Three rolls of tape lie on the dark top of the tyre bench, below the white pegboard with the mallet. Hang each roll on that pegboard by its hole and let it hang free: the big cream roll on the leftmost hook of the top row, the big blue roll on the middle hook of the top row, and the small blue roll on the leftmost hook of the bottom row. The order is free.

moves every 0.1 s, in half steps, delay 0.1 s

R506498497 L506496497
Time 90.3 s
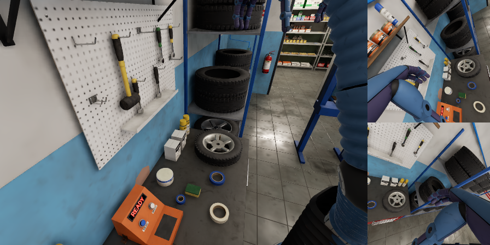C533 R644509445500600500457500590116t515473639i523611642m506611642r489611637e746540424 L546510377500600500543500410116t515527639i523389642m506389642r489389637e576558293

L506504501
L505516505
R504496499 L504538514
L505562522
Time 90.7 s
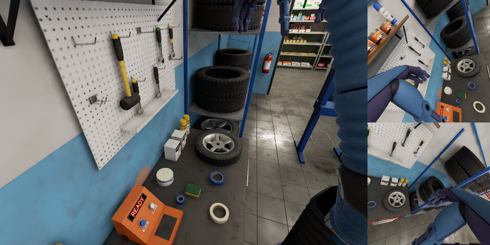C533 R644509445500600500457500590116t515473639i523611642m506611642r489611637e746540424 L546513378500600500543500410116t515527639i523389642m506389642r489389637e575559292

L506582528
L506594531
L509598535500498500500
L511598535
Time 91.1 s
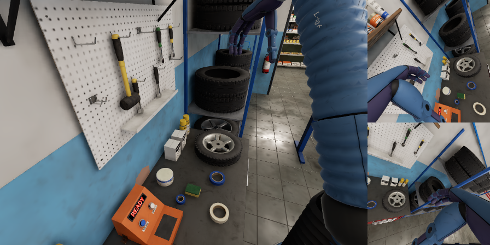C533 R644509445500600500457500590116t515473639i523611642m506611642r489611637e745540424 L546532384500600499543499410116t515527639i523389642m506389642r489388637e567568285

L511596535
L509598535
L507598535
L506598533
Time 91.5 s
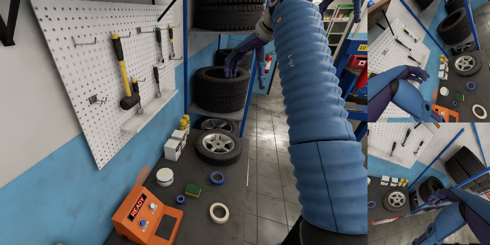C533 R644509445500600500457500590116t515473639i523611642m506611642r489611637e746540424 L548553392500600499544499410116t515527639i523389642m506389642r489388637e559578280

L506598533502498500500
L507598535
L507598535
L509598535
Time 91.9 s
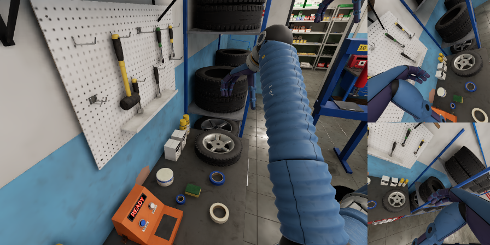C533 R644509445500600500457500590116t515473639i523611642m506611642r489611637e746540424 L548575400500600500545500411116t515527639i523389642m506389642r489388637e552588277

L509598535
L506598533e464550505
L506598533e465550507
L507598535e467546508
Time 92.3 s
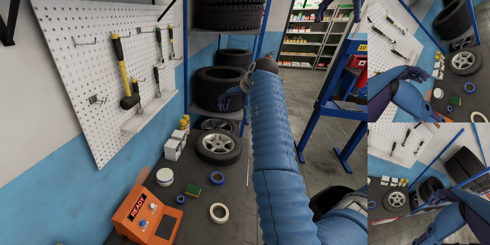C533 R644509445500600500457500590116t515473639i523611642m506611642r489611637e746540424 L549597408500600500545500411116t515527639i523389642m506389642r489388637e545597278

L507598535500498500500e471540510
L506598533
L509598535
L509598535
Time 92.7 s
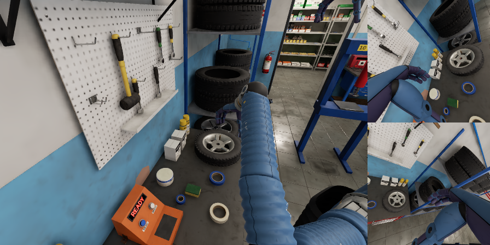C533 R644509445500600500457500590116t515473639i523611642m506611642r489611637e746540424 L549619416500600499546500411116t515527639i523389642m506389642r489388637e540604280

L507598535
L506598533
L506598533502498500500
L507598535
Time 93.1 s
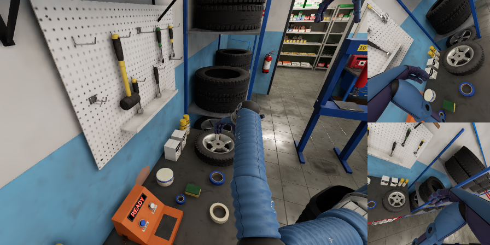C533 R644509445500600500457500590116t515473639i523611642m506611642r489611637e746540424 L550641423500600499546500411116t515527639i523389642m506389642r489388637e536608283

L507598535e480520529
L507600535e480518531
L507598535e482514535
L506598533
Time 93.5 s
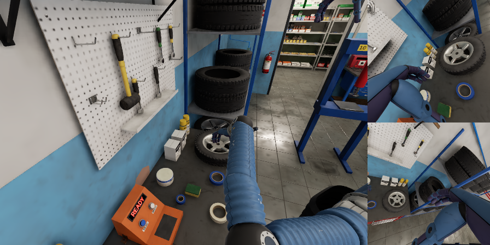C533 R644509445500600500457500590116t515473639i523611642m506611642r489611637e746540424 L551663431500600500546500411116t515527639i523389642m506389642r489388637e533610290

L506598533
L507598535
L507598535500498500500
L507598535
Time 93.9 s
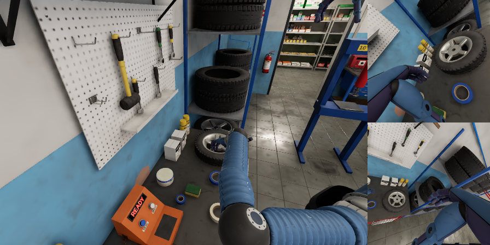C533 R644509445500600500457500590116t515473639i523611642m506611642r489611637e746540424 L551685439500600499547499412116t515527639i523389642m506389642r489388637e530609300

L504598534
L504598534
L506596531
L506594529e480532567
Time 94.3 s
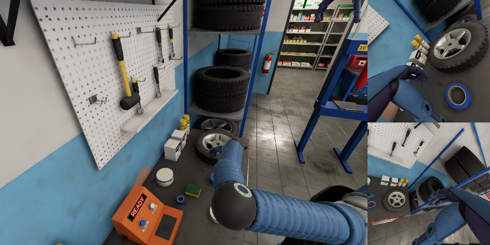C533 R644509445500600500457500590116t515473639i523611642m506611642r489611637e746540424 L552707447500600499547499412116t515527639i523389642m506389642r489388637e528608315

L503592526502498502500
L503590522
L504584516
L504580512502500500500
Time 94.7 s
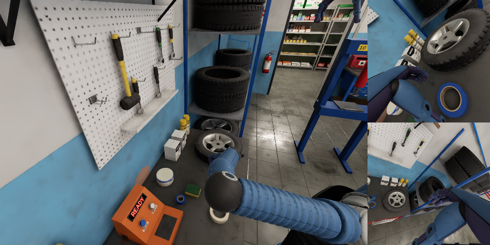C533 R644509445500600500457500590116t515473639i523611642m506611642r489611637e746540424 L552727452500600499548499412116t515527639i523389642m506389642r489388637e525614329

L503564506
L504544501
L504522499
hold
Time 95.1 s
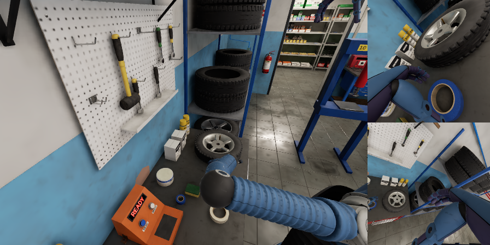C533 R644509445500600500457500590116t515473639i523611642m506611642r489611637e746540423 L553740453500600500548500412116t515527639i523389642m506389642r489388637e522621336

L502498498
hold
hold
hold
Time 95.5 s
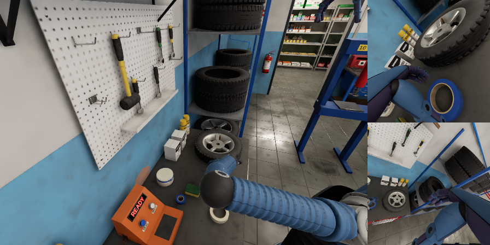C533 R644509445500600500457500590116t515473639i523611642m506611642r489611637e746540423 L552741453500600500548500412116t515527639i523389642m506389642r489388637e522622337

hold
L504492499
hold
hold
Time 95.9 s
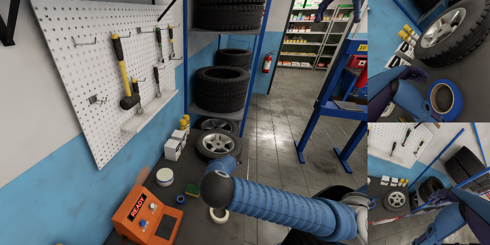C533 R644509445500600500457500590116t515473639i523611642m506611642r489611637e746540424 L553740453500600500548500412116t515527639i523389642m506389642r489388637e522621337

L504496498
hold
L502500500
L502516500
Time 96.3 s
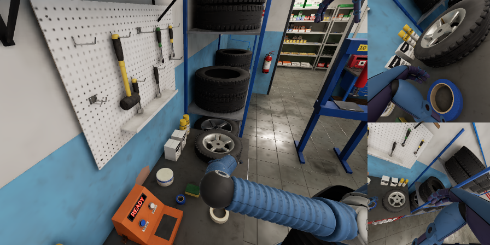C533 R644509445500600500457500590116t515473639i523611642m506611642r489611637e746540424 L553740453500600500548500412116t515527639i523389642m506389642r489388637e522621336

L504534501
L504540501
L502538500
L502530500
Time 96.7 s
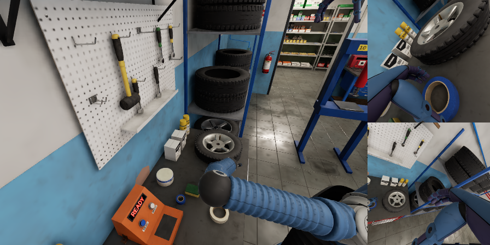C533 R644509445500600500457500590116t515473639i523611642m506611642r489611637e746540424 L553748454500600500548500412116t515527639i523389642m506389642r489388637e521625340

L502522498
L504512498
hold
L502496500
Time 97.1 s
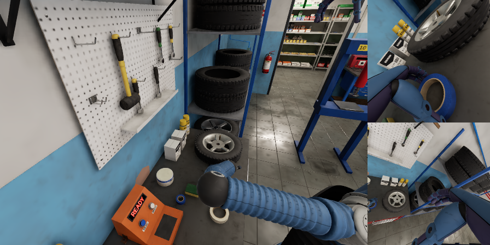C533 R644509445500600500457500590116t515473639i523611642m506611642r489611637e746540423 L553753454500600500548500412116t515527639i523389642m506389642r489388637e521628342

hold
Lt500499501i500502500m500502500r500502500
Lt500496502i500505500m500505500r500505500
L502498498t500493502i500508500m500508500r500508500
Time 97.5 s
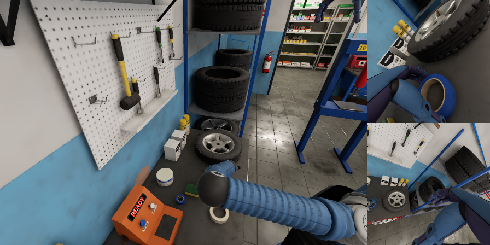C533 R644509445500600500457500590116t515473639i523611642m506611642r489611637e746540423 L553753454500600500548500412116t515526639i523391642m506390642r489390637e521628342

Lt500490502i500510500m500510500r500510500
Lt500489501i500511500m500511500r500510500
Lt500485505i500501500m500501500r500503500
L504498499t500478508i500503501
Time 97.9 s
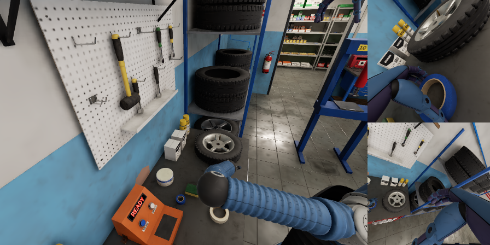C533 R644509445500600500457500590116t515473639i523611642m506611642r489611637e746540423 L553753454500600500548500412111t515524638i523397642m506397642r489401637e521628342

Lt500472509i499507501m500503500r500501500
Lt501477506i499512502m500508500r500504500
L502496500
L502484500
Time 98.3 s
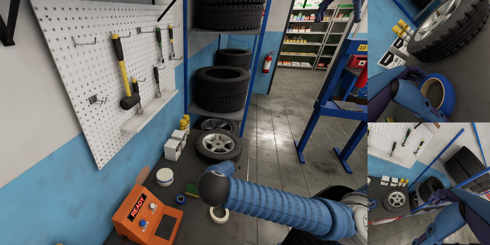C533 R644509445500600500457500590116t515473639i523611642m506611642r489611637e746540424 L553753454500600500548500412107t515515643i523394642m506393642r489399637e521628342

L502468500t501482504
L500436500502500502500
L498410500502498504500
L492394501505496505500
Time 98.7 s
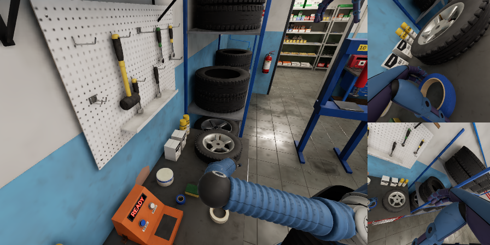C533 R644509445500600500457500590116t515473639i523611642m506611642r489611637e746540423 L552744454499600501548501412107t515516643i523394642m506394642r489399637e521625339

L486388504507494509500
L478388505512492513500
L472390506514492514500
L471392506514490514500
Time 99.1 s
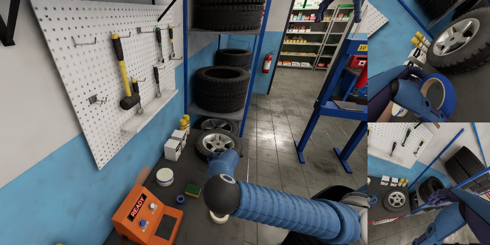C533 R644509445500600500457500590116t515473639i523611642m506611642r489611637e746540424 L548721455492599508552511415107t515516643i523394642m506394642r489399637e524617329

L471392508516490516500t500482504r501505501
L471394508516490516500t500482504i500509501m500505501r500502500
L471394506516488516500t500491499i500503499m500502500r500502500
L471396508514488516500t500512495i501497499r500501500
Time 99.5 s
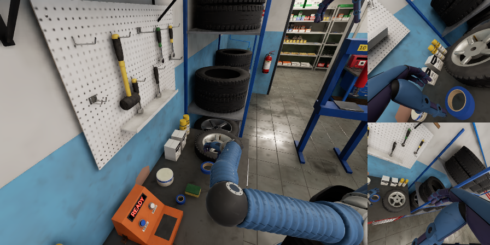C533 R644509445500600500457500590116t515473639i523611642m506611642r489611637e746540424 L540699457481596518556526421078t515497647i523406643m506401642r490403638e525613319

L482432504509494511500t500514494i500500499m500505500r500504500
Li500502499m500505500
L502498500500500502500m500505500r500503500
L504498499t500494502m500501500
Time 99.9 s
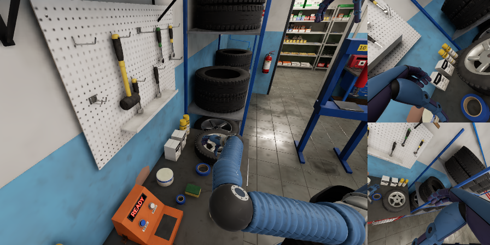C533 R644509445500600500457500590116t515473639i523611642m506611642r489611637e746540424 L536688458474594523557534425087t515509641i523407642m506407642r490407637e527611315

Lt500499500m500501500
Lt500501500
Lt500504499r500499500
L502502502500498498500t500505502i500496500m500496500r500496500
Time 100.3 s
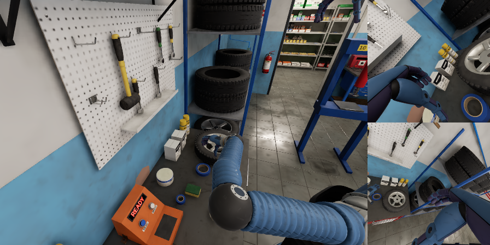C533 R644509445500600500457500590116t515473639i523611642m506611642r489611637e746540424 L536688458474594523557534425085t515508642i523408642m506408642r490408638e527611316

L499514508498496496500t500505501i500493500m500493500r500492500
L492536519493494491500t500512498i500490500m500490500r500490500
L488560530490490485500t500512497i500489500m500489500r500489500
L483576539488486483500t500512496i500489500m500489500r500490500
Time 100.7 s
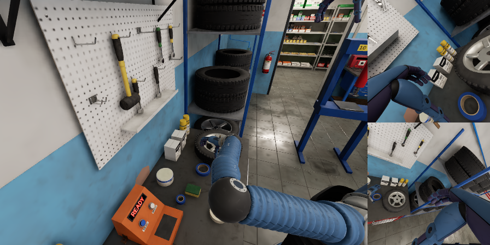C533 R644509444500600500457500590116t515473639i523611642m506611642r489611637e746540424 L535694461478596518561528426103t515517642i523399642m506399642r490398638e527610320

R504498499 L483584541488486481500i500492500m500492500r500492500
L483586539488486481500
L484586534488488481500
L488584530490488485500t500501500
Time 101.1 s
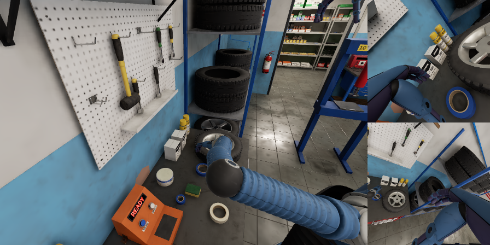C533 R644509445500600500457500590116t515473639i523611642m506611642r489611637e746540424 L532714469490599507572512431116t515527639i523389642m506389642r489389638e527609338

L489582526492490487500
L492580519495492491500
L496576513495496495500
L499560506498498498500
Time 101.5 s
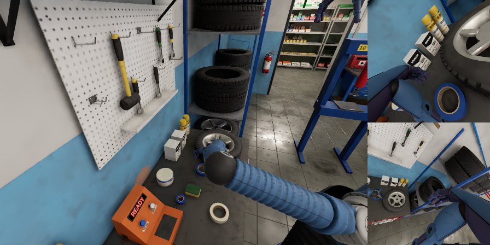C533 R644509445500600500457500590116t515473639i523611642m506611642r489611637e746540423 L529732474499600500577501436116t515527639i523389642m506389642r489388638e527614352

L500538502
L502516500502500500500
hold
hold
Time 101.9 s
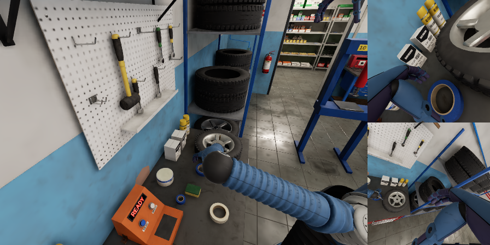C533 R644509445500600500457500590116t515473639i523611642m506611642r489611637e746540423 L529740474500600500577500436116t515527639i523389642m506389642r489388638e526619357

hold
L502516500
L502536502498498500500
L502544500
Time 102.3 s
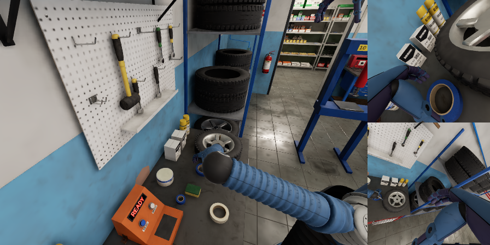C533 R644509445500600500457500590116t515473639i523611642m506611642r489611637e746540423 L529743474500600500577500436116t515527639i523389642m506389642r489388638e526620358

L502538500
L504530498
L504522498
L504510498
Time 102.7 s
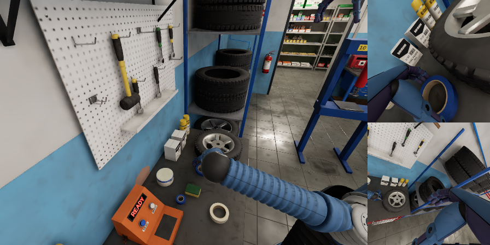C533 R644509445500600500457500590116t515473639i523611642m506611642r489611637e746540423 L529751474500600499578499437116t515527639i523389642m506389642r489388638e526624362

hold
hold
L502496500t500498501i500503500m500502500r500502500
L502498500t500495502i500506500m500505500r500505500
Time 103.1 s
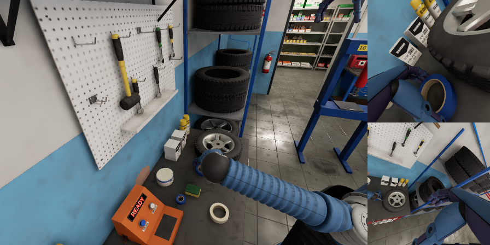C533 R644509445500600500457500590116t515473639i523611642m506611642r489611637e746540423 L529752474500600499578499437116t515527639i523389642m506389642r489388638e526625362

Lt500493502i500509500m500508500r500508500
Lt500491502i500510500m500510500r500510500
Lt500490501i500501500m500510500r500510500
Lt500500501m500505500r500511500
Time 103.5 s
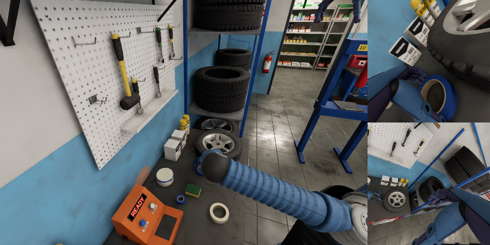C533 R644509445500600500457500590116t515473639i523611642m506611642r489611637e746540423 L529753474500600499578499437107t515520641i523397642m506398642r490399638e526625363

Lt500495502i500506501m500501500r500501500
Lt499489503i500510501m500503500r500501500
Lt500480504i500510501m500503500
Lt500482504i499510501m500504500
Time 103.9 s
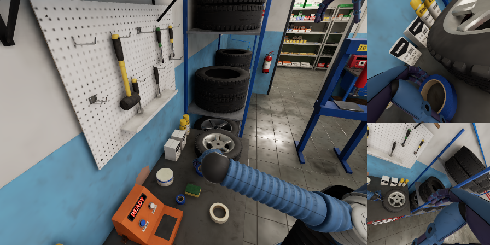C533 R644509445500600500457500590116t515473639i523611642m506611642r489611637e746540423 L529753474500600499578500437106t515519641i523398642m506399642r489401638e525625363

Lm500505500
Lt500485503i499511501m500506500
hold
L502494500
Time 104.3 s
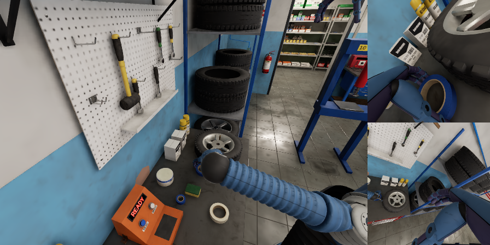C533 R644509445500600500457500590116t515473639i523611642m506611642r489611637e746540423 L529753474500600499578500437105t515518641i523398642m506398642r489400638e525625362

L502484500
L504470499
L502442498502500502500
L500416498
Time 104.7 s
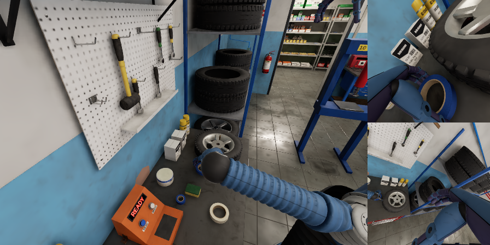C533 R644509445500600500457500590116t515473639i523611642m506611642r489611637e746540423 L529749474500600499578500437105t515518641i523398642m506398642r489400638e526624362

L496398499503498506500
L494392497505496509500
L490390497508496513500
L486390498510496515500
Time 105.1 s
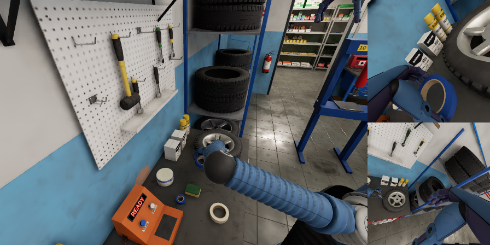C533 R644509445500600500457500590116t515473639i523611642m506611642r489611637e746540423 L527728474495600503579506438105t514518641i523398642m506398642r489400638e527615354

L483390496510494517500t502485503i498511501
L483390496512494519500e505476463
L482390498513494521500
L481392496512494519500
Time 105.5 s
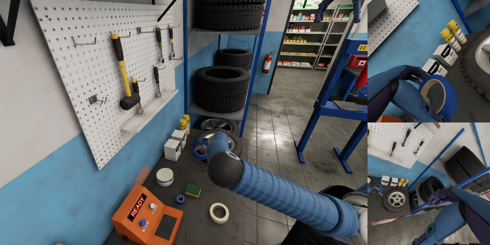C533 R644509445500600500457500590116t515473639i523611642m506611642r489611637e746540424 L522705474482598512579521443104t516518641i523398642m506398642r489401638e529608345

L483392496512494519500
L483392496512494519500t499486503r501503500
L484392498511494519500
L482392498511494519500
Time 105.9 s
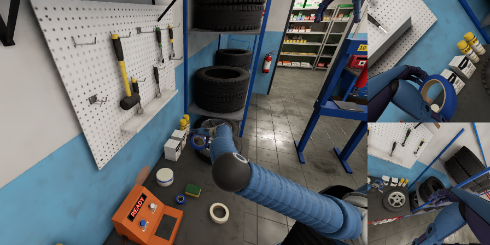C533 R644509445500600500457500590116t515473639i523611642m506611642r489611637e746540424 L517683474469593519578537449105t515518641i523398642m506398642r489401637e531602337

L482390498512494519500
L481390496513492521500
L483392496513492521500
L483394496512494519500
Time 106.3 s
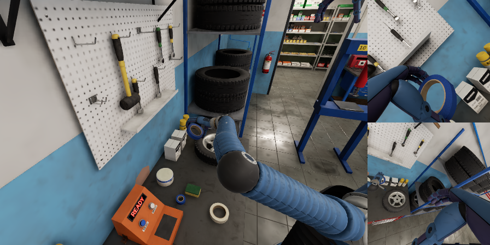C533 R644509445500600500457500590116t515473639i523611642m506611642r489611637e746540424 L512660474455586525574552457105t515518641i523398642m506398642r489401637e534596332

L483392496512494519500
L484392498512494519500
L484394498512494519500
L482394498513494521500
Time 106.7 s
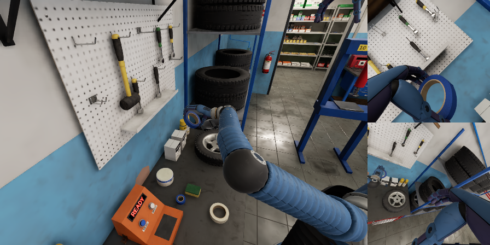C533 R644509445500600500457500590116t515473639i523611642m506611642r489611637e746540424 L507638474443576531568565465105t515518641i523398642m506399642r489401637e537591328

L482394498513494521500
L482392498512494519500
L481394496512494519500
L483392496513494521500
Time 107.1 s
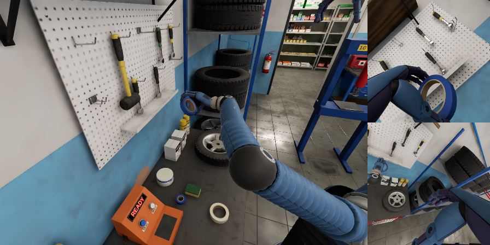C533 R644509445500600500457500590116t515473639i523611642m506611642r489611637e746540424 L501615474432565534560576474105t515518641i523398642m506399642r489401637e540586327

L484392498513494521500
L484394498512494519500
L482394498514494518500
L482392498515494520500
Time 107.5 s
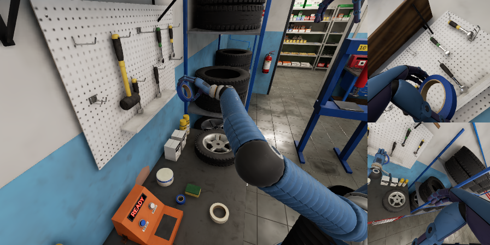C533 R644509445500600500457500590116t515473639i523611642m506611642r489611637e746540424 L496593474423552536550585484105t515518641i523398642m506399642r489401637e543582327

L482394498513492521500
L482394498512492519500e518478516
L482394498512494519500e518480518
L484394498513494521500e505496520
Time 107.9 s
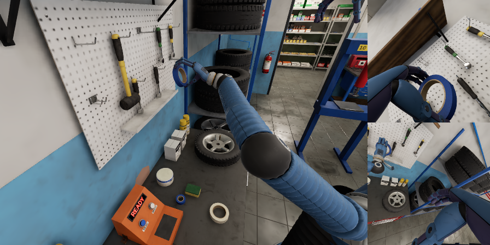C533 R644509445500600500457500590116t515473639i523611642m506611642r489611637e746540424 L491570474415537536538592495105t515518641i523398642m506399642r489401637e547577329

L482396498513494521500e491512523
L480396499515494520500e495506527
L480394499515494520500e504496528
L482396500512494519500e494508535
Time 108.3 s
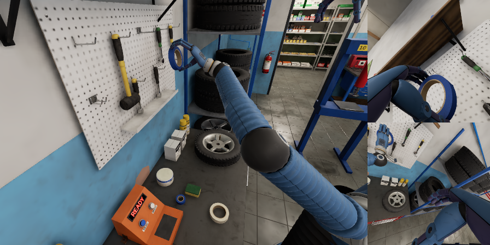C533 R644509445500600500457500590116t515473639i523611642m506611642r489611637e746540424 L485547474409522535525597505105t515518641i523398642m506399642r489401637e548577333

L474402503510496517500e493514539
L463414507508496513500
L455426512507498509500e502504546
L455438514505500507500e490518550
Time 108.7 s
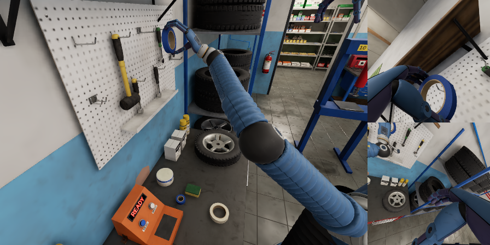C533 R644510445500600500457500590116t515473639i523611642m506611642r489611637e746540424 L478528475406510533515598512105t515518641i523398642m506399642r489401637e549577340

L461460511e487522540
L473476508e494514531
L488484504
hold
